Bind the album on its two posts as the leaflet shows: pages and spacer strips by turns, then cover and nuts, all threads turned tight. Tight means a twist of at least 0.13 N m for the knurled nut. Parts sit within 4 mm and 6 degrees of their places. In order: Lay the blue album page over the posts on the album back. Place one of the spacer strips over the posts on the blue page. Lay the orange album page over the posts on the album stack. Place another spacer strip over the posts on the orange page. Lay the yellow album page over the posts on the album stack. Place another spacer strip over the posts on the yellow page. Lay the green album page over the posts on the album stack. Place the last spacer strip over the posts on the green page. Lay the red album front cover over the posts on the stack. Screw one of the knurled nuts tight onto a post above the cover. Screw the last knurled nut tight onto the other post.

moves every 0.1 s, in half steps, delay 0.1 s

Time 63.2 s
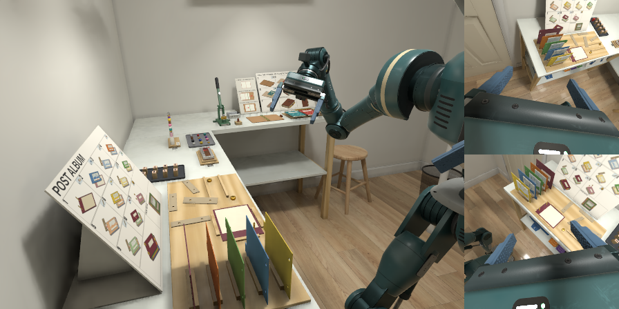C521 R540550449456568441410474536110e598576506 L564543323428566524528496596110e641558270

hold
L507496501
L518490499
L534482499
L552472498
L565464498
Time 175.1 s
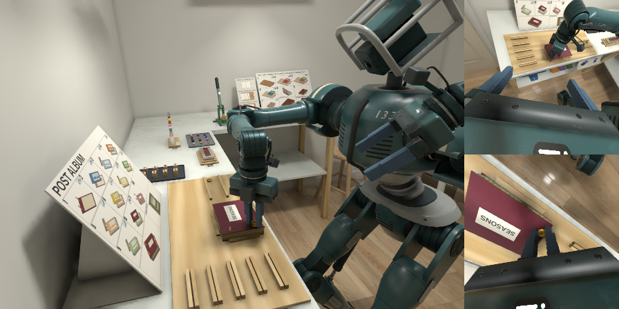C521 R508609404499600500582501442016e504560478 L559554371428566523527496596110e624573314

R499502502500618500500
R499502502500618500500
R499502502500618500500
R499502502502618501500
R499502502502618501500
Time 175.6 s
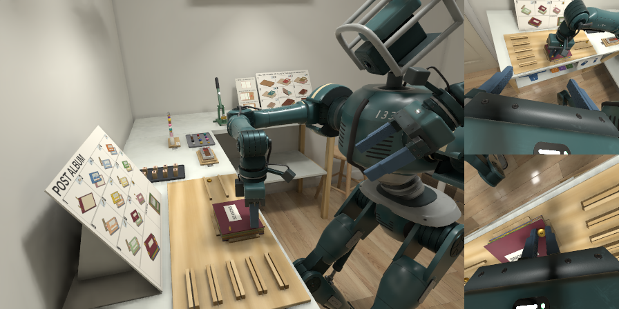C521 R508609404499600500487500401016e505561478 L559554371428566523527496596110e624573314

R499502502500618500500
R500502500500618500500
R500502500500618500500
R500502500500618500500
R500502500500618500500
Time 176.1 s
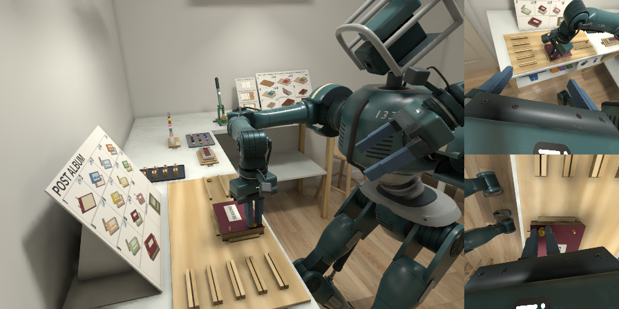C521 R508609404499600501406499465015e505562477 L559554371428566523527496596110e624573314

R500502500500618500500
R500502500500618500500
R500502500500618500500
R500502500500618500500
R500502500500618500500
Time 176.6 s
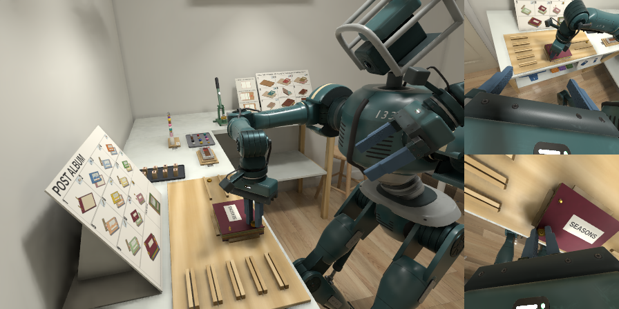C521 R508609404499600500426499567015e505563477 L559554371428566523527496596110e624573314

R500502500500616500500
R500502500500616500500e502514494
R500502500500610500500
R500502500500572500500
hold
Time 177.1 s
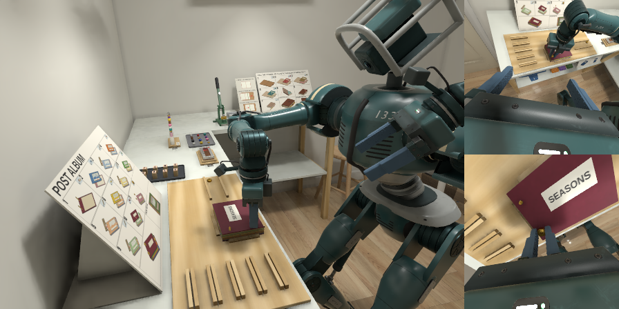C521 R508609404499600500522500598015e505565477 L559554371428566523527496596110e624573314

hold
hold
R500502500500534500500
R500502500500562500500
R500502500500546500500
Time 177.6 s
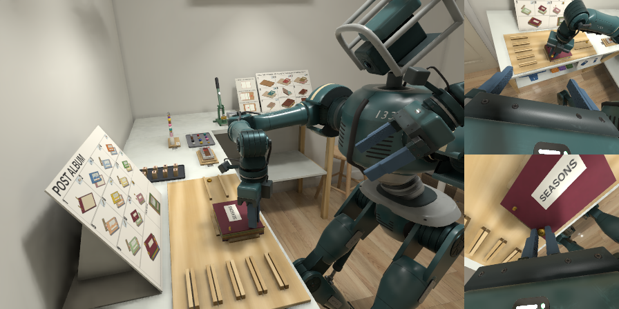C521 R508609404499600500542500591015e505566477 L559554371428566523527496596110e624573314

R500502500500518500500
hold
hold
R500502500500534500500
R500502500500562500500
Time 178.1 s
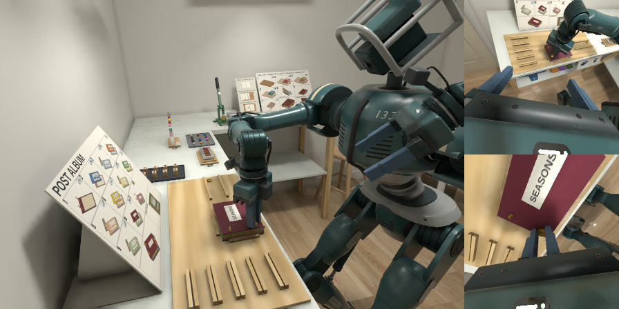C521 R508609404499600501559500580015e505566477 L559554371428566523527496596110e624573314

R500502500500548500500
hold
hold
hold
R500502500500536500500
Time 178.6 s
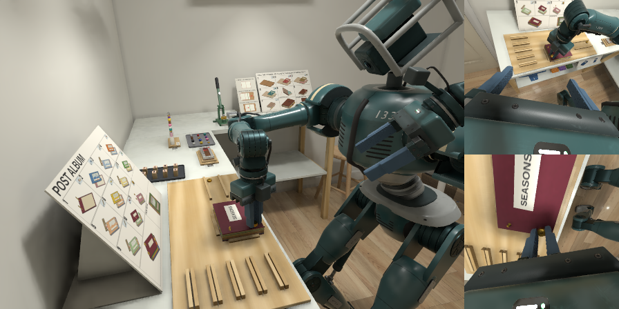C521 R508609404499600501580500560016e505567477 L559554371428566523527496596110e624573314

R500502500500562500500
R500500500500548500500
hold
hold
hold
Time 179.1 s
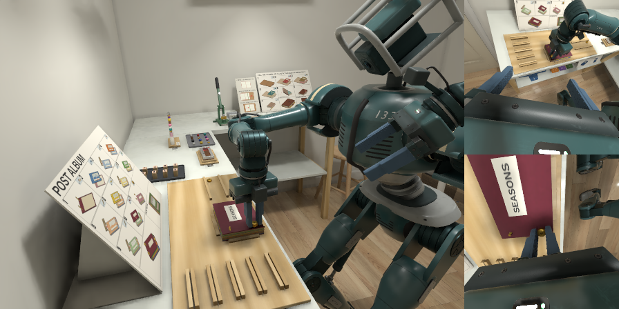C521 R508609404499600501594501534016e505567477 L559554371428566523527496596110e624573314

R500500500500502500512
hold
hold
hold
R499496502500498500500
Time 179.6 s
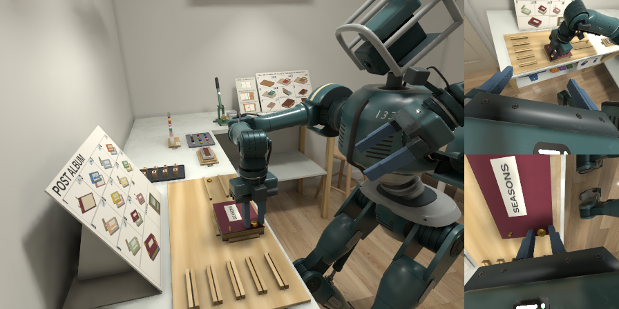C521 R508609404499600501594501533028e505567477 L559554371428566523527496596110e624573314

R498486506500496500500
R490476523500488500500
R476474547500474500503
R462480575500460500500e485476577
R454490598501448498500e488472597
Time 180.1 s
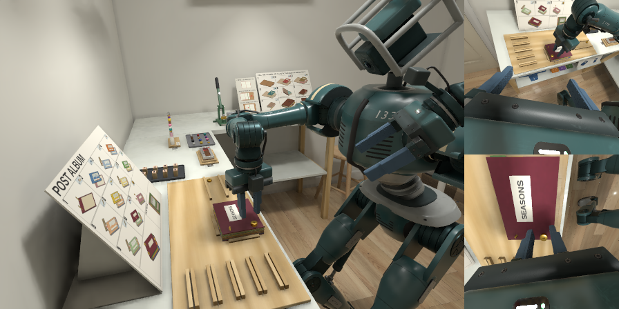C521 R505605411499600501589501546031e504565482 L559554371428566523527496596110e624573314

R450496610501440498500
R446498615501438498500
R443498615500436500500
R446498615500436500500
R446500615500436500500
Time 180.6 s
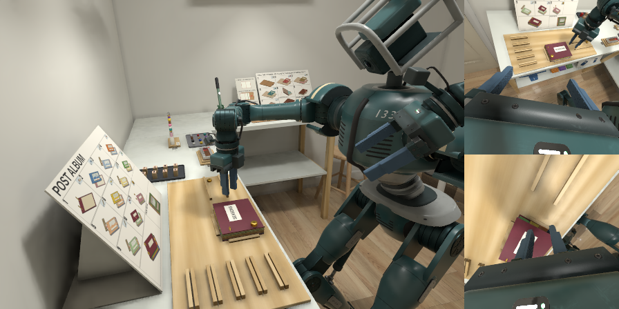C521 R491603441499600500551500586031e504562510 L559554371428566523527496596110e624573315

R446500615500436500500
R447500613502438501500
R447500611502438501500
R452506597502444501500
R464516576500458500500
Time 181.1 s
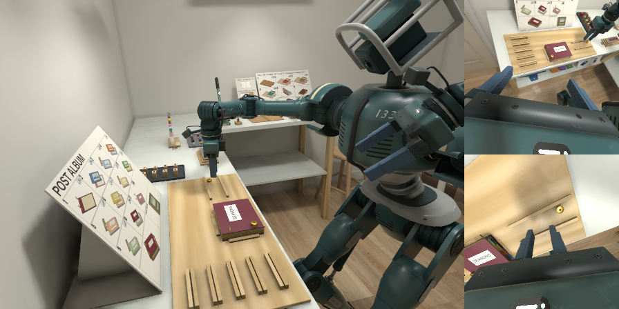C521 R477604474499600500492500600031e515561537 L559554371428566523527496596110e624573314

R478522548501472498500
R489522524502486501500
R495518506
hold
R500502500
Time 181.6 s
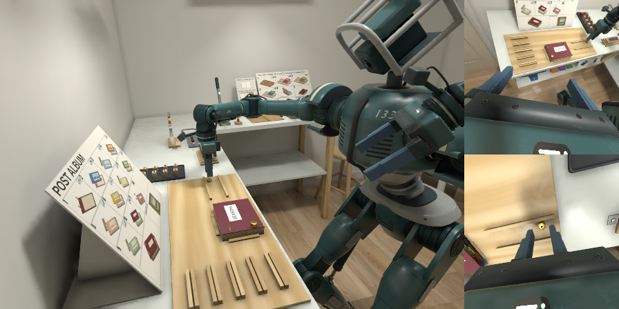C521 R474608481499600501479499598031e518562541 L559554371428566523527496596110e624573314

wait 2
R500508500
R502518501
R502528501500500497500
R500530500
R500524500
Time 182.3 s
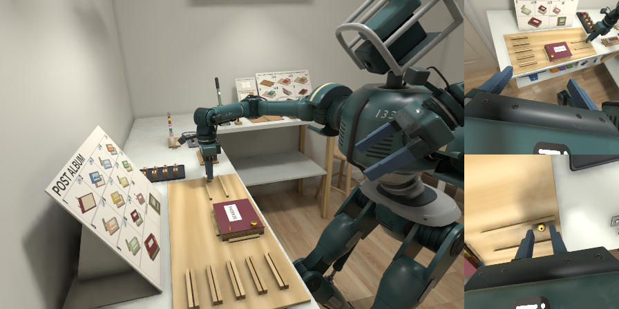C521 R474612481499600501479499598031e518563541 L559554371428566523527496596110e624573314

R500512500500500500469
R500504500
R500502500
hold
hold
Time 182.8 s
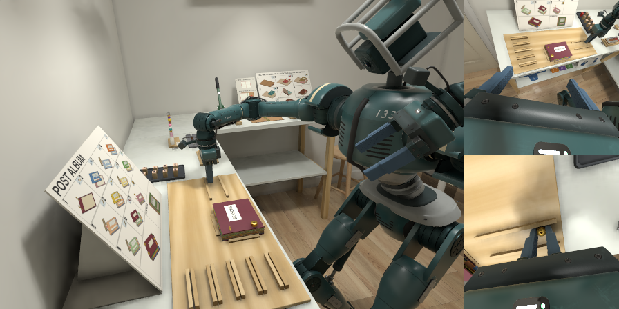C521 R474615481500600501479499598017e518564541 L559554371428566523527496596110e624573314

hold
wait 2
R502490497500492500500
R503478490500482500500
R504466475499460502500
R508460461500434500500e481482475
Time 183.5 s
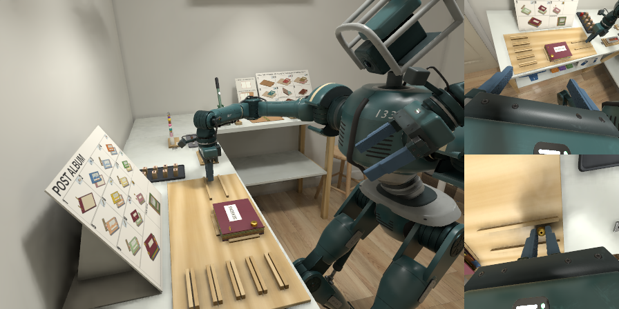C521 R474612480500600501470499595016e517564540 L559554371428566523527496596110e624573314

R516468444500410500500
R518480431500394500500
R521490425498388499500
R520494422498386499500
R521496420498386499500
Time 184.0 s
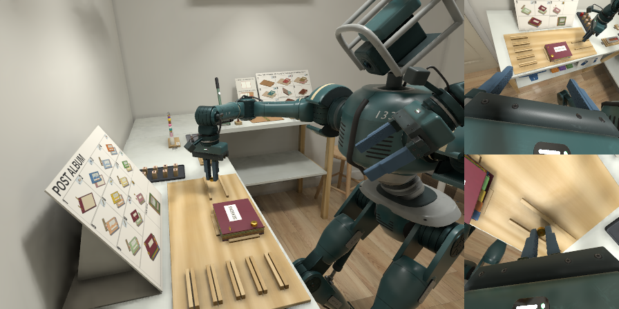C521 R478606463500600500406500535016e511562530 L559554371428566522527496596110e624573314

R521498420500386500500
R520498422500386500500
R520498422497386500500
R520496422497388500500e484490432
R520496422500388500500
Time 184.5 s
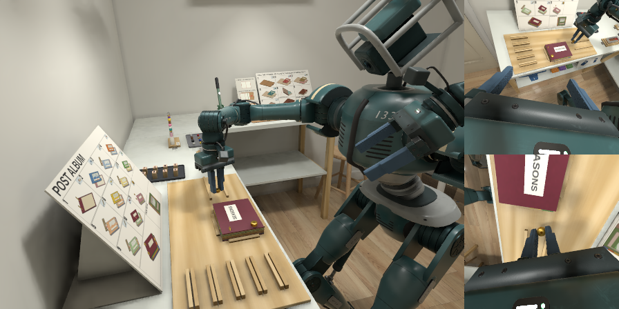C521 R483605441500600500423500436016e505562513 L559554371428566523527496596110e624573314

R521496420500386500500
R521498420498386499500
R520496422497386500500
R520496422497386500500
R519498424497388500500
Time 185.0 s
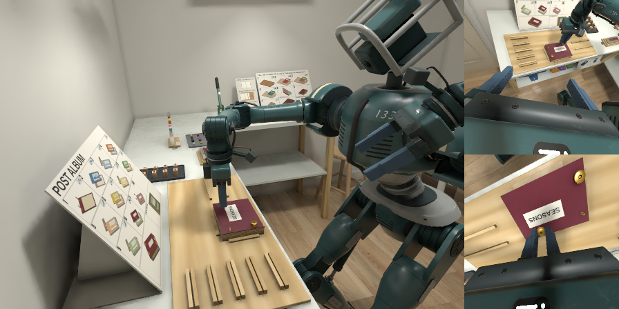C521 R489604418500600501528500404016e503560490 L559554371428566522527496596110e624573314

R518500425499390502500
R516504434499400502500
R515506445500414500500
R511508463500438500500
R507506478497462500500
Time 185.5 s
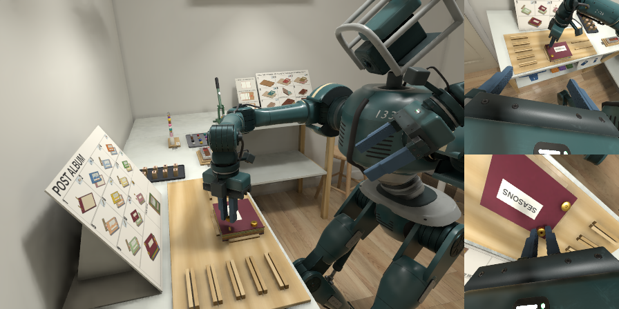C521 R492605402500600501588500453016e505559476 L559554371428566522527496596110e624573314

R503504490497482500500
hold
hold
hold
R497502498502500501500
R495506496
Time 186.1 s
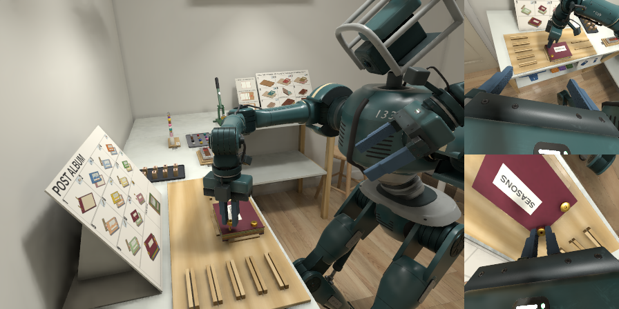C521 R493606400500600500593500464016e506559474 L559554371428566523527496596110e624573314

R497506498
R500508500
R500510500
R500514500500508500500
R500510500500550500500
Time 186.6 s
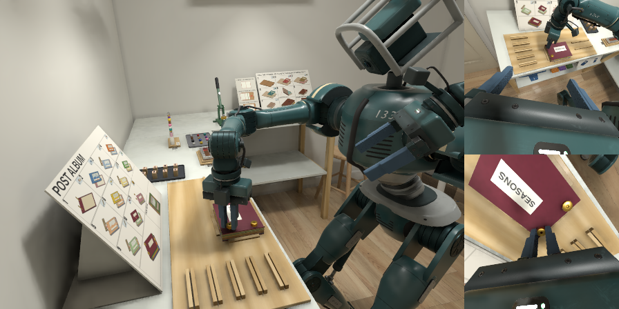C521 R492608400499600501593501463016e506560473 L559554371428566523527496596110e624573314

R499504502500594500500
R499502502500614500500
R499502502500620500500
R499502502500620500500
R499502502500620500500
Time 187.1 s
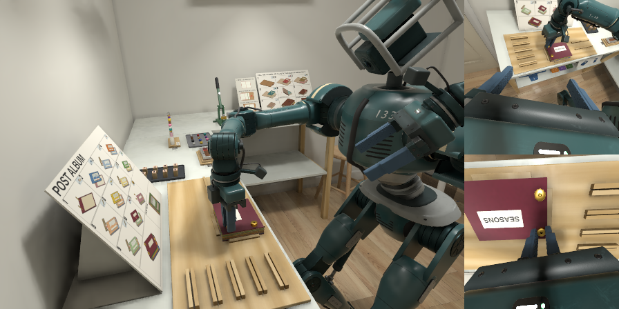C521 R492609400499600500529501404016e506561473 L559554371428566523527496596110e624573314

R499502502500620500500
R499502502500620500500
R499502502500620500500
R500502503500620500500
R500502503500620500500
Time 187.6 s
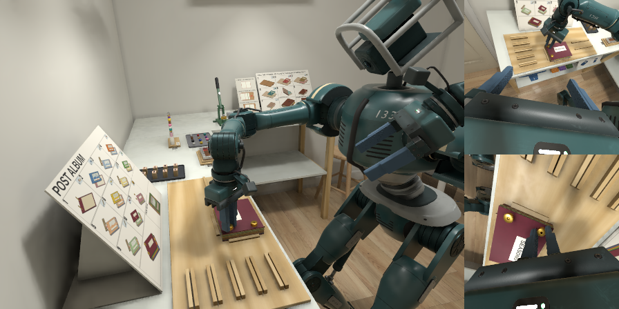C521 R492609401499600500428500431016e506562473 L559554371428566523527496596110e624573314

R500502503500620500500
R500502503500620500500
R500502503500620500500
R500502503501620498500
R502502501501620498500e502514497
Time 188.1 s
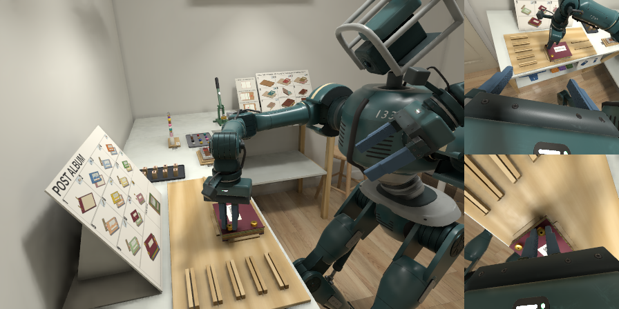C521 R493609401499600500406499534016e506563474 L559554371428566523527496596110e624573314

R502502501500620500500
R501502498500620500500
R501500498501618498500
R501500498501618498500
R501500498500620500500
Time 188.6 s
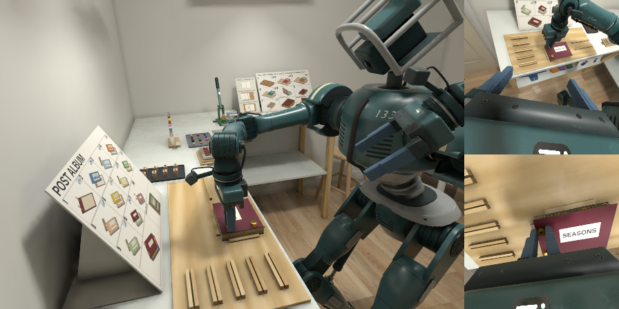C521 R493609401499600501487499599016e506566473 L559554371428566523527496596110e624573314

R501500498500620500500
R500500497500620500500
R500500497500620500500
R500500497500620500500
R500500497500612500500
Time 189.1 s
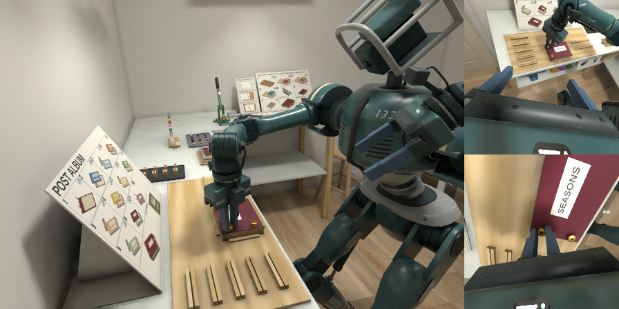C521 R493609400499600501583500555016e507568472 L559554371428566523527496596110e624573314

R498500499500570500500
R500500500500526500500
hold
R500500500
R500500500500492500510
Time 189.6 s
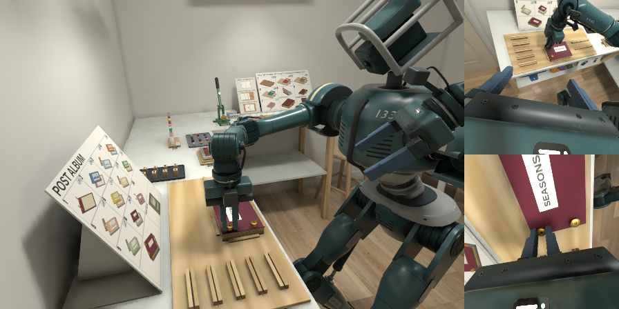C521 R493609400499600501599501516016e507569472 L559554371428566523527496596110e624573314

R499500502500450500509
R498500503500406500500
R498500503500384500500
R499500502500380500500
R500500500500378500500
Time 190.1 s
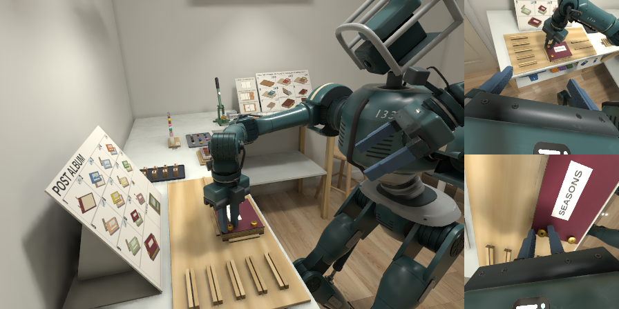C521 R492609401499600501566500575025e506567472 L559554371428566523527496596110e624573314

R500500500500378500500
R500500500500380500500
R500500500500380500500e500500500
R500500500500380500500
R501500498500378500500
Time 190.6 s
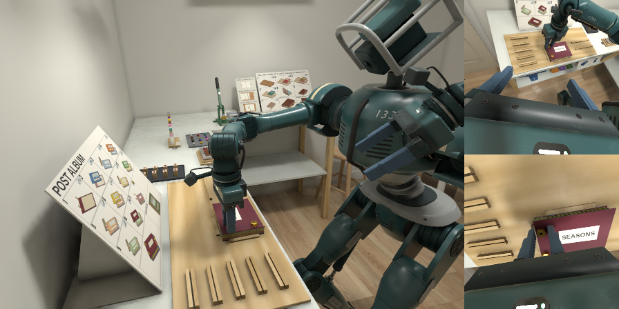C521 R492609401499600501462499592025e506565473 L559554371428566523527496596110e624573314

R500500500500378500500
R502500501500380500500
R500500500500380500500
R500500500500380500500
R500500500500380500500
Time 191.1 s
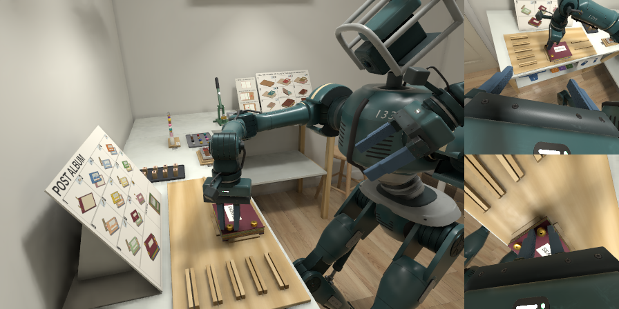C521 R492609401499600501400499506025e506563473 L559554371428566523527496596110e624573314

R500500500500380500500
R500500500501378498500
R500500500501378498500
R500498500500380500500
R500500500500380500500
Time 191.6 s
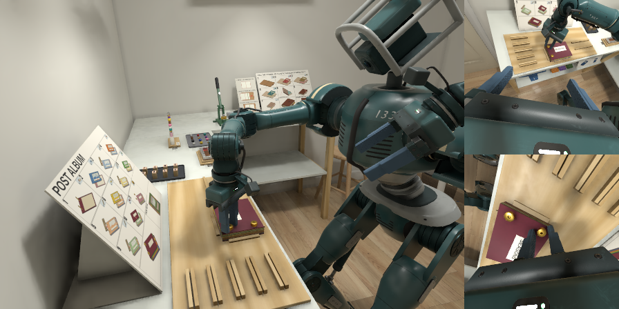C521 R492609401499600501461500408025e506561473 L559554371428566523527496596110e624573314

R500500500500380500500
R500500500500378500500
R500500500501378498500
R499500502501396498475
R500500500500480500500
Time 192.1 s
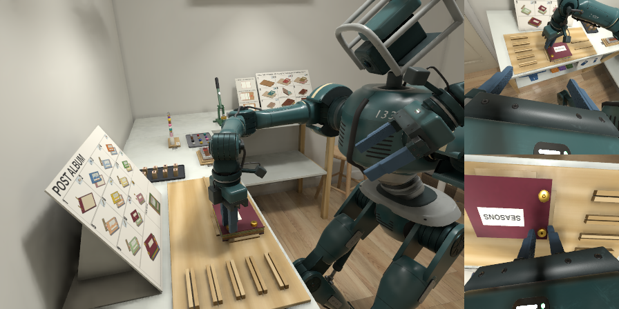C521 R492609401499600501556501417025e506560473 L559554371428566523527496596110e624573314

R500500500500568500500
R500500500500612500500
R500500500500620500500
R500500500500620500500
R500500500500622500500e501514498
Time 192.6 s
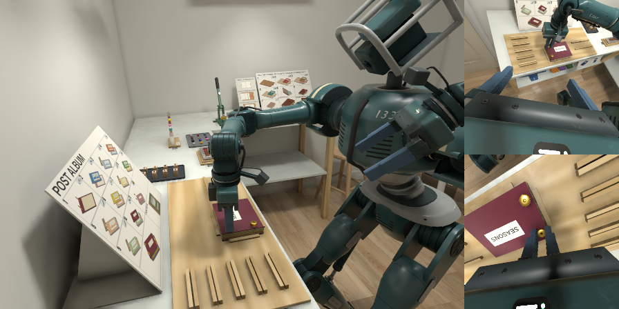C521 R492609401499600501479501402015e506561473 L559554371428566523527496596110e624573314

R500500500500622500500
R500500500500620500500
R500500500500620500500
R500500500502622501500
R500500500502622501500
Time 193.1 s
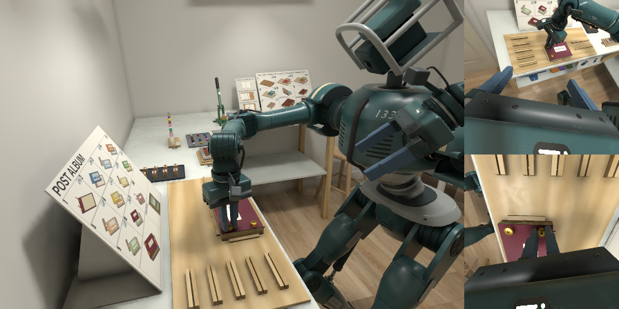C521 R492609401500600501406500465015e506563473 L559554371428566523527496596110e624573314

R500500500500620500500
R500500500500620500500
R500500500500620500500
R500500500500622500500
R502500501502622501500
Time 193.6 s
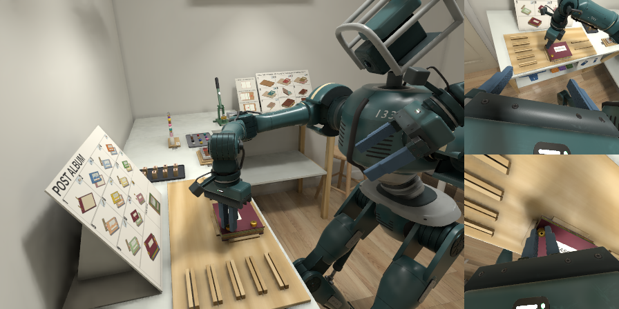C521 R492609401500600501427499569015e506564473 L559554371428566523527496596110e624573314

R502500501502620501500
R500500500500620500500
R500500500500622500500
R500500500502622501500
R501500498500620500500
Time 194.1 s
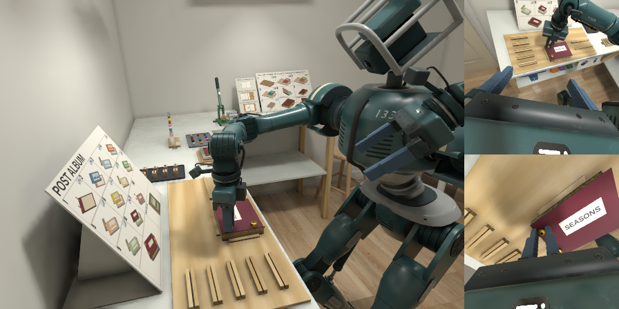C521 R492609401499600500531500595015e506566473 L559554371428566523527496596110e624573314

R501500498500620500500
R500500500500620500500
R500500500500614500500e504518495
R500500500500572500500
R500500500500526500500
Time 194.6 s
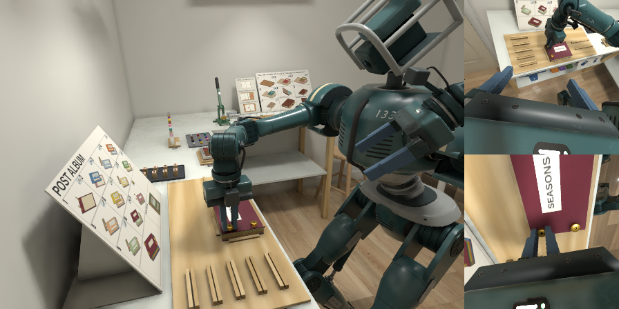C521 R492609401499600501598501521015e507569472 L559554371428566523527496596110e624573314

hold
hold
R500500500500450500510
R500500500500402500500
R500500500500382500500
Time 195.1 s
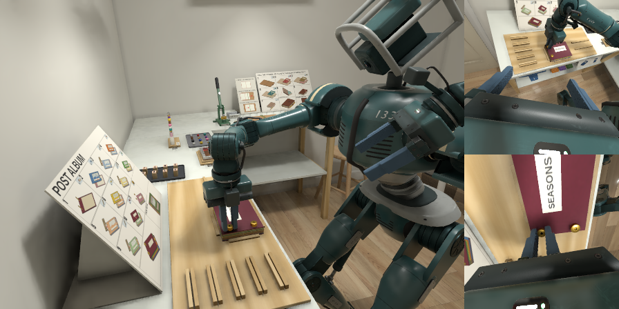C521 R492609401499600501587500549024e507569472 L559554371428566523527496596110e624573314

R500498500500380500500
R500500500500378500500
R500500500500378500500
R500500500500380500500
R500500500500380500500
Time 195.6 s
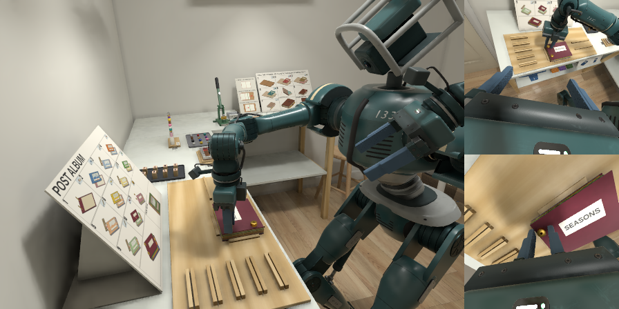C521 R492609401499600501505499600025e506566473 L559554371428566523527496596110e624573314

R500500500500378500500
R500498500500378500500
R500500500500380500500
R500500500500380500500
R500500500500380500500
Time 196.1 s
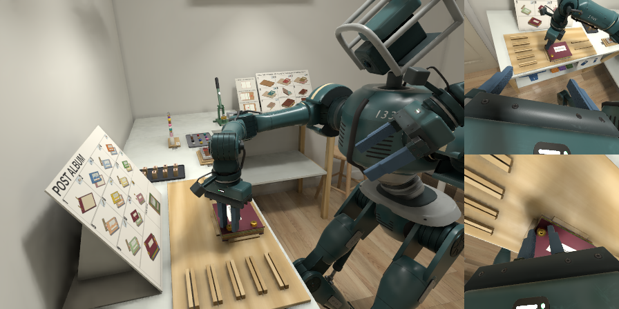C521 R492609401499600501413499549025e506564473 L559554371428566523527496596110e624573314

R500500500500380500500
R500500500500380500500
R500500500500378500500
R500500500501378498500
R500500500501380498500
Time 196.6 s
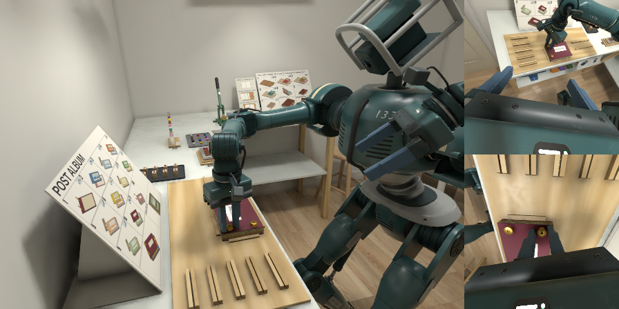C521 R492609401499600501418499443025e506562473 L559554371428566523527496596110e624573314

R500500500498380499500
R500500500498378499500
R500500500500378500500
R500500500500380500500
R500498500500380500500
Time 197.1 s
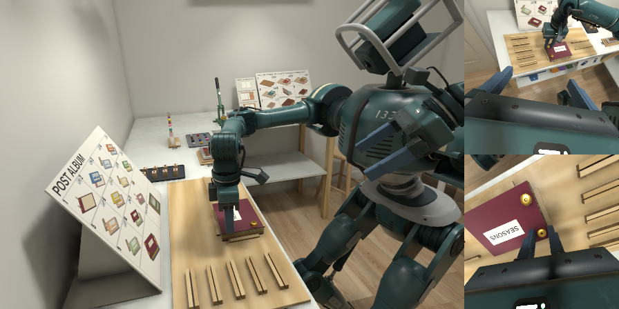C521 R492609400499600500526501404025e506560473 L559554371428566523527496596110e624573314

R499498502500396500475
R500500500500478500500
R500500500500568500500
R500500500500612500500
R500500500500620500500
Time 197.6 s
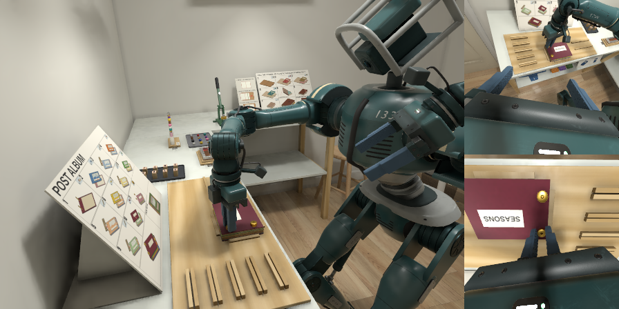C521 R492609401499600500534501406016e506560474 L559554371428566523527496596110e624573314

R500500500500622500500
R500500500500622500500e501512498
R500500500500620500500
R500500500500620500500
R500500500500622500500
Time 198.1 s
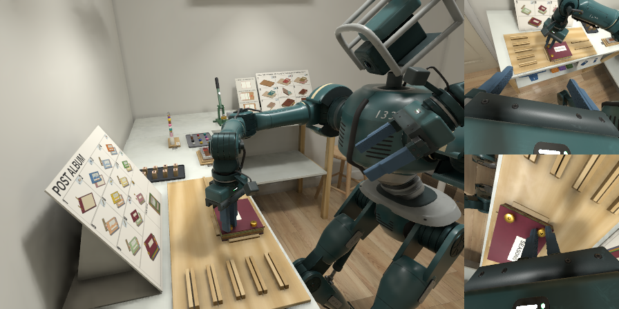C521 R492609400499600500431500428016e506562473 L559554371428566523527496596110e624573314

R500500500500622500500
R500500500500620500500
R502500501500620500500
R502500501500620500500
R500500500500622500500
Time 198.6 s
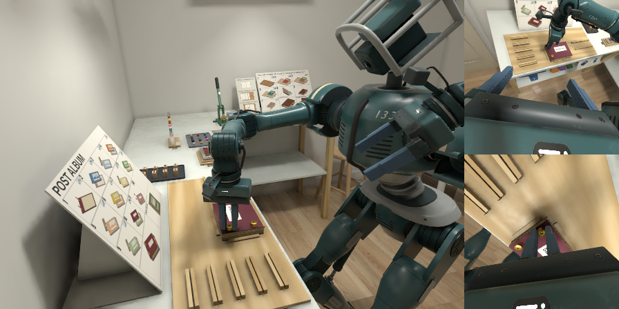C521 R492609401499600501405499531016e506563473 L559554371428566523527496596110e624573314

R500500500500622500500
R500500500500620500500
R500500500500620500500
R500500500500620500500
R500500500500620500500e502514497
